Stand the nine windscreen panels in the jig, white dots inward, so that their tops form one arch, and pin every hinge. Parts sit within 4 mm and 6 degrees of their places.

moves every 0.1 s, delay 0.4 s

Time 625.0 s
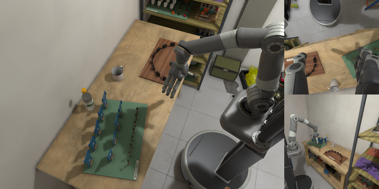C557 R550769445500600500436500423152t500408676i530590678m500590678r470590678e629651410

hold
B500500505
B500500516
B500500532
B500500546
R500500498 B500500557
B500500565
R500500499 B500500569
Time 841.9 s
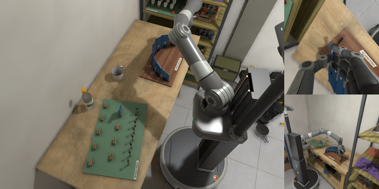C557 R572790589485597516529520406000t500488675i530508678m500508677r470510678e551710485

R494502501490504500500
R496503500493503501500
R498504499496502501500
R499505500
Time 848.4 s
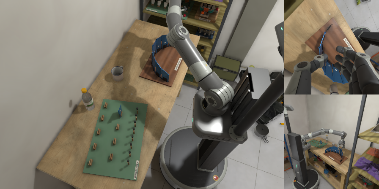C557 R555777573505600492550491414023t500476676i530522678m500522678r470522678e545709480

R486497477500481500500
R486498477499482499500
R486499477499482499500
R485500478500482500500
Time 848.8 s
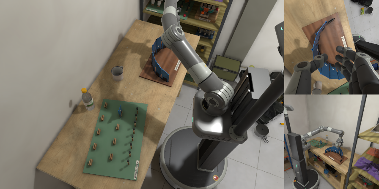C557 R549775563507600494572491432023t500476676i530522678m500522678r470522678e538701469

R485501477500482500500
R486501477499482499500
R486501478499482499500e494489476
R486501478500482500500e495489476
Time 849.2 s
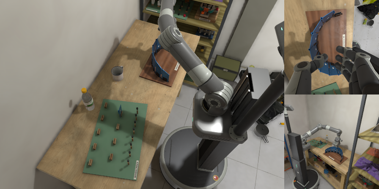C557 R542774553509600496589490455023t500476676i530522678m500522678r470522678e533694457

R486501477500482500500
R486500477500481500500
R485501478500481499500
R485502478499482499500
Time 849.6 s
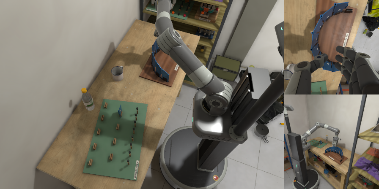C557 R536775543510599499598490482023t500476676i530522678m500522678r470522678e531688447

R485501477499482500500
R487501477500482500500
R487501477500482500500
R485501477500482500500
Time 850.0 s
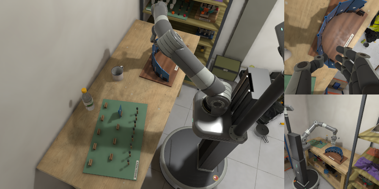C557 R530776533511599502599489511023t500476676i530522678m500522678r470522678e531682436

R485501478500482499500
R486501478500482499500
R486501477499482500500
R486502477499481500500
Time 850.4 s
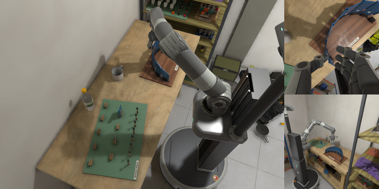C557 R523776523510599505592489538023t500476676i530522678m500522678r470522678e534676427

R486501478500481500500
R486501478500482500500
R486501478500482500500
R486501478500482500500
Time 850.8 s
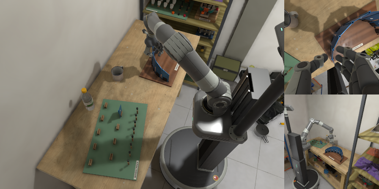C557 R517777513508599507577489563023t500476676i530522678m500522678r470522678e538671420

R486501477500482500500
R486501477500482500500
R486502477500482500500
R486502478500482500500
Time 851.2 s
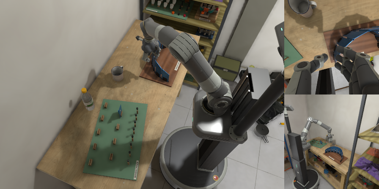C557 R510777503506599510556489582023t500476676i530522678m500522678r470522678e543666414

R487501478500482500500
R486501478499482500500
R486501478499482500500
R486501478500481500500
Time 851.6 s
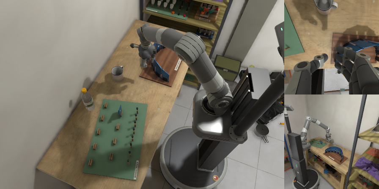C557 R504778493503599512530488595023t500476676i530522678m500522678r470522678e547663410

R486501477500481500500
R486501477500482500500
R486502478500482500500
R486502478500482500500
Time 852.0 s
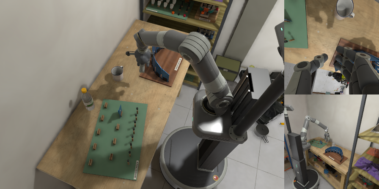C557 R498779483500599512501488599023t500476676i530522678m500522678r470522678e552660408

R486501478500482500500
R486501478500482500500
R486501478500482500500
R486501478500482500500
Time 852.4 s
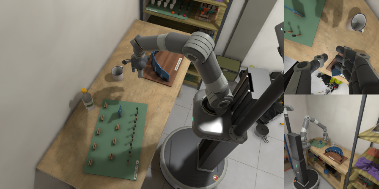C557 R491779473497599512473488596023t500476676i530522678m500522678r470522678e554658407

R486502478500481500500
R486502478500481500500
R486502478499482500500
R486503477499482501500
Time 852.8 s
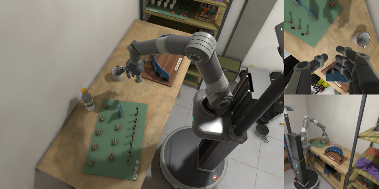C557 R485780463494599511448488584023t500476676i530522678m500522678r470522678e556658406

R486504477500482501500
R485505477500482500500
R484506476500482500500
R484509475500482500500
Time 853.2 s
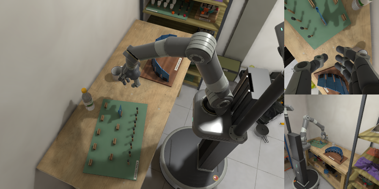C557 R478781452491599508425488566023t500476676i530522678m500522678r470522678e556658405

R484511475500481500500e489505495
R484515474500482500500
R483520472499483501500
R485524476499487501500
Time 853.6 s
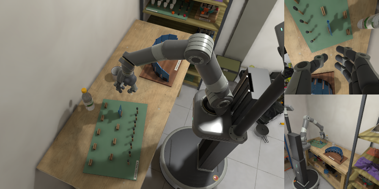C557 R471784442489599506410488542023t500476676i530522678m500522678r470522678e553659404

R488525482500492501500
R493519488500496500500
R496512493
R499506498
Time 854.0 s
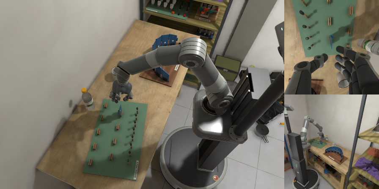C557 R464793430488599502402488518023t500476676i530522678m500522678r470522678e546663403

R500501500500500501500
hold
hold
R500514501500499500500t500504500i500496500m500496500r500495500
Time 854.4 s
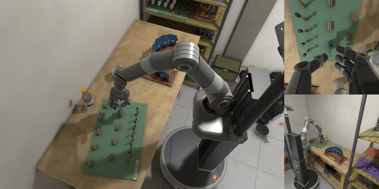C557 R462799426488599502402488514023t500476676i530522678m500522678r470522678e542666402

R500527501500498500500t500505500i500495500m500495500
R500528501t500505500r500494500
R500521500t500505500i500495500m500495500r500494500
R501513500t500505500i500495500m500495500r500494500
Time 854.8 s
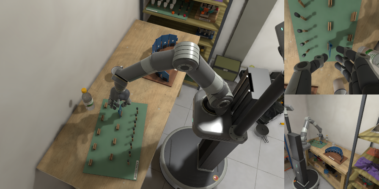C557 R462801426487599502402487514022t500477676i530522678m500522678r470521678e541667402

R500507500t500505500i500495500m500495500r500494500
Rt500505500i500495500m500495500r500494500
R500500500t500505500i500495500m500495500r500494500
Rt500505500i500495500m500495500
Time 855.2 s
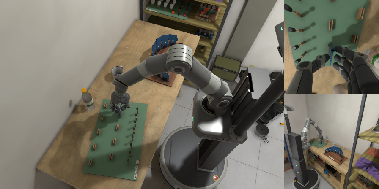C557 R462811427488599502402488513010t500482676i530516678m500516678r470514678e535671403

Rt500501500i500495500m500495500r500498500
Rt500506497i500497498m500498499r500496498
Rt500512494i500495497m500496497r500493496
R500499500t500518491i500493496m500494496r500490495
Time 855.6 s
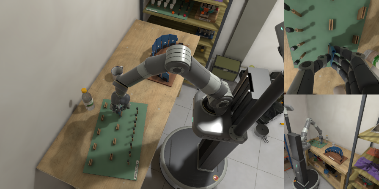C557 R462812427487599502402487513000t500487676i530511679m500510678r470509679e535672403

R500496500
R500491500i500492496m500493497
R500486500i500492497
R500477500
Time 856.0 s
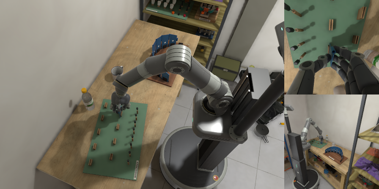C557 R462812427488599502402487513000t500488675i530510678m500509677r470508678e535672403

R500472500t500515493
R501481501
hold
hold
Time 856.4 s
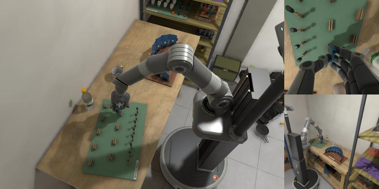C557 R462805426487599502402487513000t500489675i530509678m500509677r470508678e539668403

hold
R507494501
R516488504
R528481509499501500500
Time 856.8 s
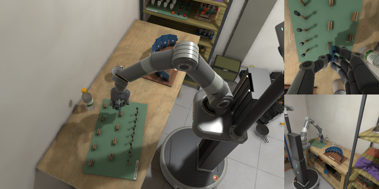C557 R462800427487599502402487513000t500489675i530509678m500509677r470508678e541666403

R537476515499502500500
R542475521500505500500
R543478526500507500500
R541483530499510499500
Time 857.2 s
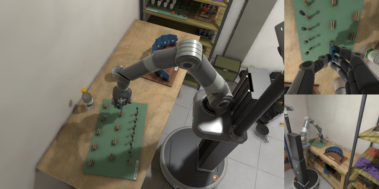C557 R469795429487599502402487513000t500489675i530509678m500509677r470508678e548662404

R540486534499512499500
R539489537499513500500
R538491539499514500500
R537494541499516499500
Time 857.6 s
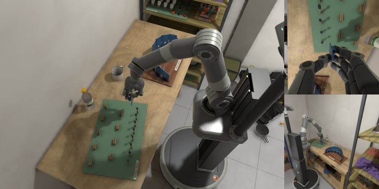C557 R487786440487599502404486524000t500489675i530509678m500509677r470508678e566653408

R535496542499516499500
R534496542499516500500
R534495542499516500500
R534496542499516500500
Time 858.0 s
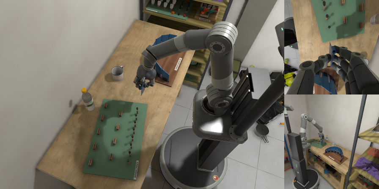C557 R504782457487599503411486544000t500489675i530509678m500509677r470508678e577650412

R534496542500517500500
R534496542500517500500
R535496542500516501500
R535496542500516501500
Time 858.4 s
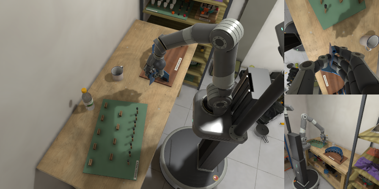C557 R520780476487599504425487565000t500489675i530509678m500509677r470508678e581649416

R534496542499516501500e488504510
R534496542499516500500
R534496542500516500500
R534496542500516501500
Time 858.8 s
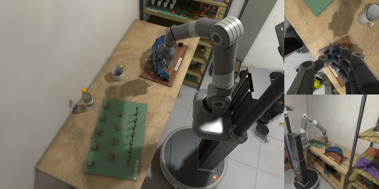C557 R536778494487599507444487582000t500489675i530509678m500509677r470508678e581650420

R535496542500516501500
R534496542501517501500
R534496542501517501500
R535497542500516501500
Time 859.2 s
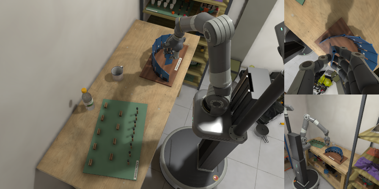C557 R551776513487599508467488593000t500489675i530509678m500509677r470508678e574653427

R534498543500515501500
R531500544501515501500
R529503545501514501500
R526507546501513501500
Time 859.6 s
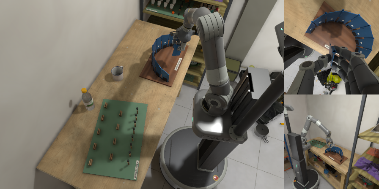C557 R566774532488599511492488599000t500489675i530509678m500509677r470508678e569658439

R522511548501511501500
R514517548501507500500
R507523547502504500500e496536540
R501528545502502500500
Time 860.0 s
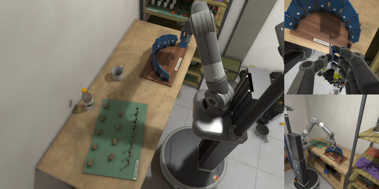C557 R580776553489598514514488598000t500489675i530509678m500509677r470508678e566667456

R498529542
R497527535
R498523526
R498516516
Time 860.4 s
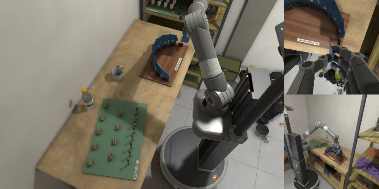C557 R584786574490598515521488597000t500489675i530509678m500509677r470508678e565683475

R497511508i500491496m500494498r500490496
R498507503501500500500
R499504501
R500503500
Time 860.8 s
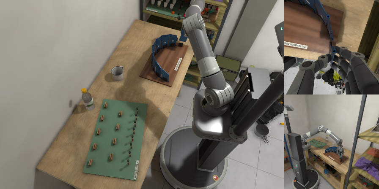C557 R584796586490598515521488597000t500489675i530509678m500509677r470508678e567696485

hold
hold
R499500500
hold
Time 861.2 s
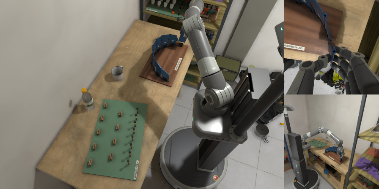C557 R583799587490598515521487597000t500489675i530509677m500509677r470508678e567697486

hold
R500503499
R500506499
R499509499500501499500
R498511500
R496513501500500500500
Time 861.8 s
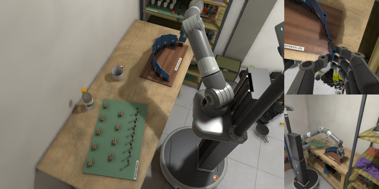C557 R583799587490598516521487597000t500489675i530509677m500509677r470508678e567698486

R497513501
R499512500
R500509500
R500505500500500498500
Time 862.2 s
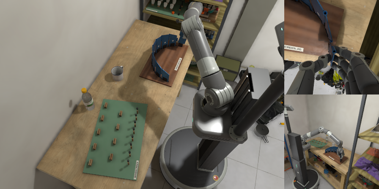C557 R582803587491598516522487597000t500489675i530509677m500509677r470508678e566700487

R499502500499500495500
R493504501498500491500
R489507502498500489500
R492506501498500492500
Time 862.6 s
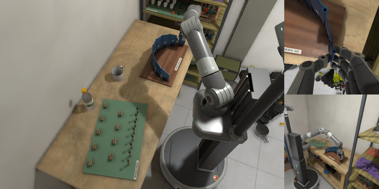C557 R582808587491598515522487597000t500489675i530509677m500509677r470508678e565702488

R497502500
hold
hold
hold
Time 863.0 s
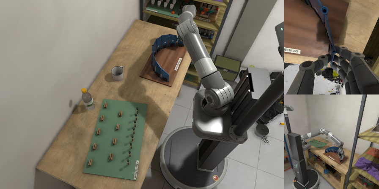C557 R579810588504599513520487597000t500489675i530509677m500509677r470507678e558708488

hold
Rt500510496i500497499m500497499r500496499
Rt500491505i500519506m500517506r500527508
Rt500456510i500565506m500538508r500574503
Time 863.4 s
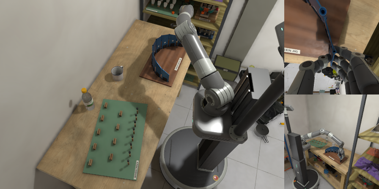C557 R579811588505599512520487597000t500489675i530509677m500509677r470507678e558709488

Rt500429504i500605485m500569503r500597490
Rt500435501i500594475m500564497r500587476
Rt500454494m500542494
Rt500473492i500522484m500523493r500523485
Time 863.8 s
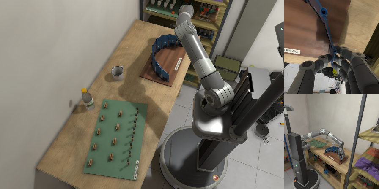C557 R579811588505599512520487597019t500481679i530528684m500523683r470531686e558708488

Rt500484494i500510492r500513490
Rm500506498
Rr500506495
R500496500t500507499m500492500
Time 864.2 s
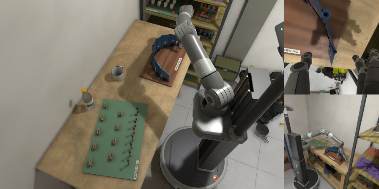C557 R579811588505599512520487597145t500417680i530620661m500584680r470616664e558709488

R500490500t500512499m500488500
R500479500m500489500
R500467499t500509499m500490500
R499457499t500507499m500489499
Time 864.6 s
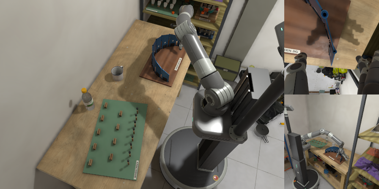C557 R579810588505599512520487597152t500409677i530625657m500589678r470624657e558708488

R499454498500499500500t500507500m500489500e501482491
R497454495500498500500t500507500m500489500e499481488
R494455490500497500500t500507500m500488500
R491458482499495500500t500507500m500489500
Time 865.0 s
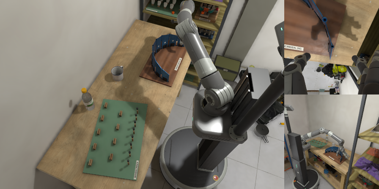C557 R579796588505599512520487597128t500422676i530625657m500574678r470624657e559702485

R486465474499493500500t500508500m500489500
R482474468499491500500t500508500m500488500
R479485462499489500500t500509500m500488500
R478494460499488500500t500509500m500488500
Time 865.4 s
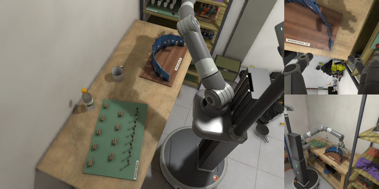C557 R576777583504599513515487598106t500430676i530625657m500559678r470624657e559691478

R477502459499488499500t500509500m500488500
R477507459499488499500t500509500m500488500
R477509459499488500500t500509500m500488500e496482469
R478509459499488500500t500509500m500488500
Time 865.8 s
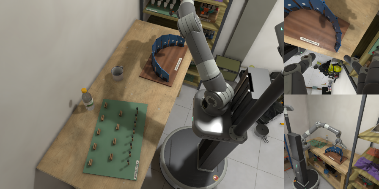C557 R567769567501599513499487599084t500439676i530625657m500546678r470624657e556677462

R477510459498488500500t500511500m500487500
R477510460498488500500t500512500m500494500
R477510460499488500500t500512500m500494500
R478510460499488500500t500512500
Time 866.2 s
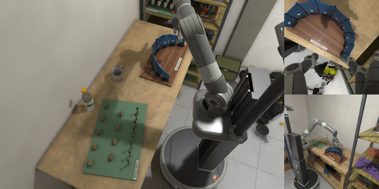C557 R557772549499599513480487597061t500448676i530625657m500533678r470624657e555668447

R478509459499488500500t500513500
R478509460499488500500t500513500
R477510460499488500500t500503499i500499501m500496499
R477510460499488500500t500506497i500497503m500488496r500497503
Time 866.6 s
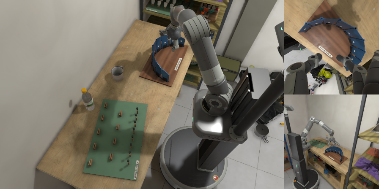C557 R547777530497599512462488592040t500461676i530625657m500524678r470624657e558661436

R478510460499488500500t500503499i500499500m500498499r500501500
R478510460499488500500t500509498i500498502m500493497r500497503
R477509459499489500500t500501501i500502498m500507502r500501499
R477509459499489500500i500501499m500502501e503496484
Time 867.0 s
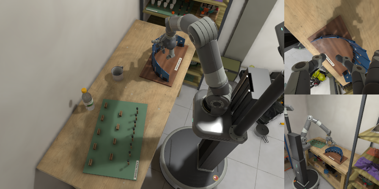C557 R537781512495599510446488583027t500470676i530624657m500520677r470624657e562657427

R478510460499488500500t500499501i500501499m500507502
R478510460499488500500i500502498
R478510460499488500500i500504496m500503501
R477509460500488500500
